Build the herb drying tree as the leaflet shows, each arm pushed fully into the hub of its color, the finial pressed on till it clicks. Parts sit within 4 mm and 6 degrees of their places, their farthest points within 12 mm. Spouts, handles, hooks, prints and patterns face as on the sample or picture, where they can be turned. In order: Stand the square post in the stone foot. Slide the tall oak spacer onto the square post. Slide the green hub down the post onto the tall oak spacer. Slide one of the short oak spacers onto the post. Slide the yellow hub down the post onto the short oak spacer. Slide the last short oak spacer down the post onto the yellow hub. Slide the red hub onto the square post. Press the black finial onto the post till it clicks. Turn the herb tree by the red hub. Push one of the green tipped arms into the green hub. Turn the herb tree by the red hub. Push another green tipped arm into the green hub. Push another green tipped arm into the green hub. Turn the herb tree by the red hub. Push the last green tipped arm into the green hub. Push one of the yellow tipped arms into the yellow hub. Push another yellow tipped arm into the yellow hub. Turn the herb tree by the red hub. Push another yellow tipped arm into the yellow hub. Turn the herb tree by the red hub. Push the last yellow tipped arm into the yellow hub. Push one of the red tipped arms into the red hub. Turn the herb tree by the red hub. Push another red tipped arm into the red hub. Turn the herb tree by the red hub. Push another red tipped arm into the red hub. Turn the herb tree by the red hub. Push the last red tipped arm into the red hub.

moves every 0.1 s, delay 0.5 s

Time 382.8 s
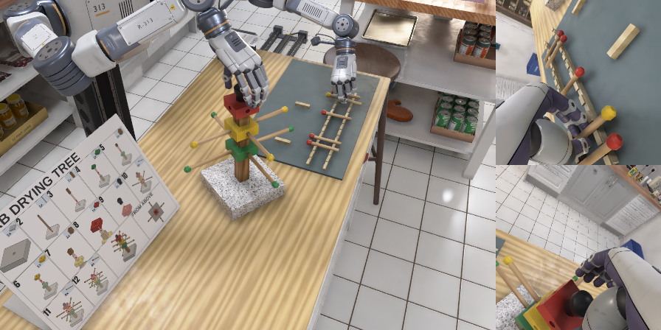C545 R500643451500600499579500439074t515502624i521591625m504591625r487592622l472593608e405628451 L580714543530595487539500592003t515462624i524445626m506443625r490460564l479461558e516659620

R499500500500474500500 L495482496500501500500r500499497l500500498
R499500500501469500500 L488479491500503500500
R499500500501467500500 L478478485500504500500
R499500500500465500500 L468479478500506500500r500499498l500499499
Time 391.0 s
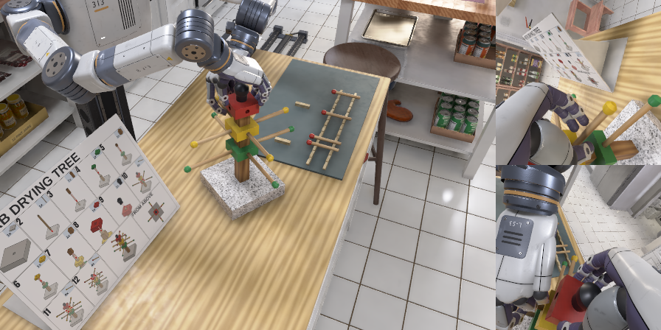C545 R497648451495599512592500540054t516512624i521581625m504582626r487583622l472577609e408634452 L490663466519592465587500549020t515470624i524435625m506435625r490459561l478460555e513640570

L539529526501488501500t500502500i500499500m500499500r500500501
L541531526501488501500t500495499i500502499m500502499r500500499
L541532525501488501500t501491497i500504499m500505498r500500497l500500498
L543531521501487501500t501488497i499506499m500506498r500500497e502510527
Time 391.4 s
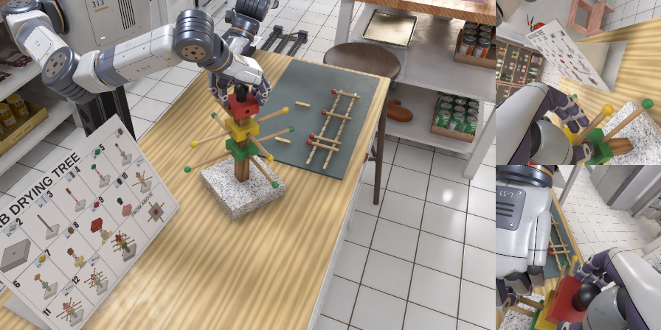C545 R497648451495599512592500540054t516512624i521581625m504582626r487583622l472577609e408634452 L493661473521592467584500554014t515467624i524438625m506438625r490460565l479461559e516640578

L545531515501487501500t501492497r500500497l501500497
L545530507501488501500t499510503i501496501m500496502r500500502l500500502
L546532502501488501500i501495502r500500502l500500502
L548531497501487501500
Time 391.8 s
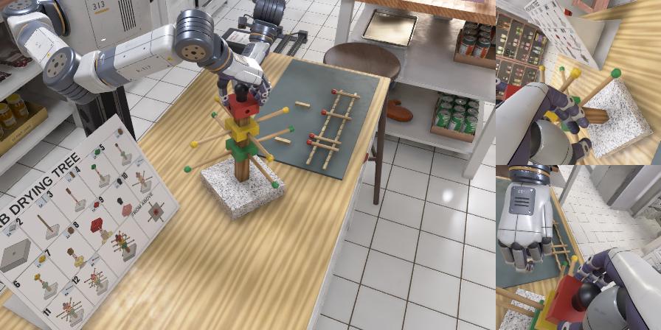C545 R497648451495599512592500540054t516513624i521581625m504582626r487583622l472577609e408635452 L508673483525592471574501567010t515464623i524439624m506439624r490460565l479461559e519646592

L549531495501487501500m500498501r500500502l500500501
L548531494501488501500
L546530495501489500500
L538528495501490500500
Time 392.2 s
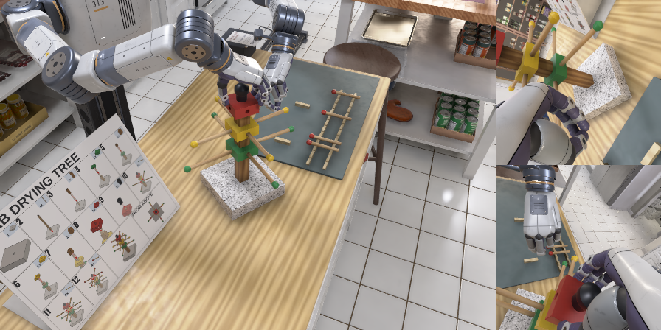C545 R497648452495599512592500540054t516513624i521581625m504582626r487583622l472577609e408634452 L526685489528593477562501579003t516460622i523441624m506442624r490460564l479461558e518650596

L529524496500492500500e497505484
Rt501535492i499480497 L518518497500495500500
L510512498
L503506498
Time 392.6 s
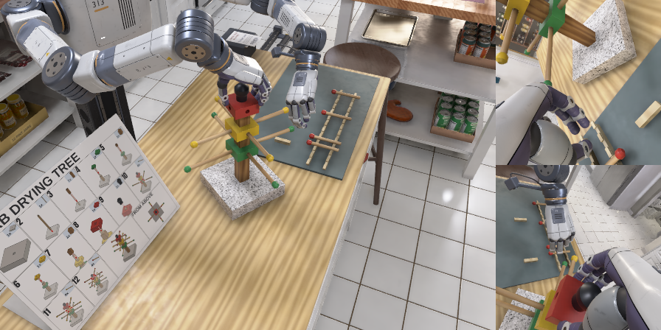C545 R497648452495599512592500540054t516513624i521581625m504582626r487583622l472577609e408634452 L543695488529594483549501587013t515467624i524438626m506439625r490460566l478461559e517653592

hold
hold
hold
hold
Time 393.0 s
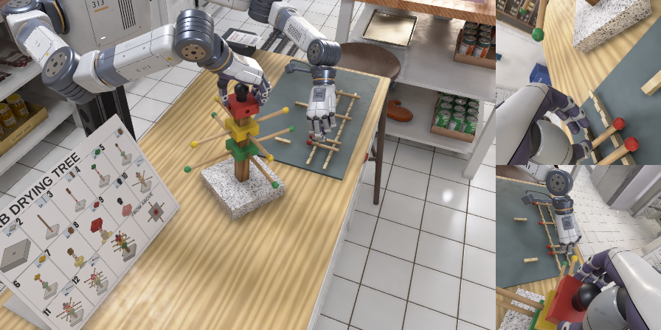C545 R497648451495599512592500540054t516513624i521581625m504582626r487583622l472577609e408634452 L556706487530594487539500592014t515467624i524438626m506439625r490460566l478461559e516656585

hold
L500500500
hold
hold
L500501500
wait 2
L500503500
